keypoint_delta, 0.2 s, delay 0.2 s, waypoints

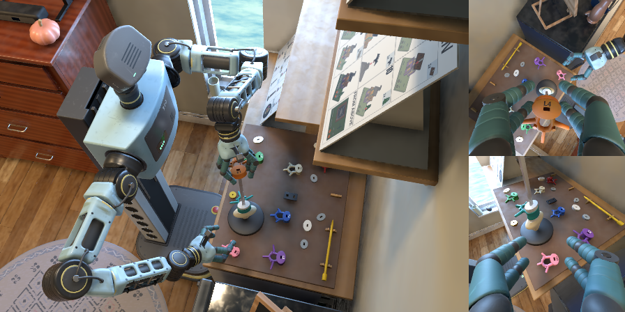R -148 1326 449, 53 64 55, 72 0 -70, 59, tips 19 -38 131, 19 37 131, -19 37 131, -19 -37 131. L -71 1091 567, 13 91 -39, -95 0 -33, 35, tips 19 25 131, 19 -25 131, -19 -28 131, -19 28 131. Base. Camera 2257, -7 87 50, 100 8 0

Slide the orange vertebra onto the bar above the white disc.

R500500500503500497497500503t500500500i500500500m500499500r500501500 L501506501495499498503499501t500500500i500499500m500539482r500461483 B500500500
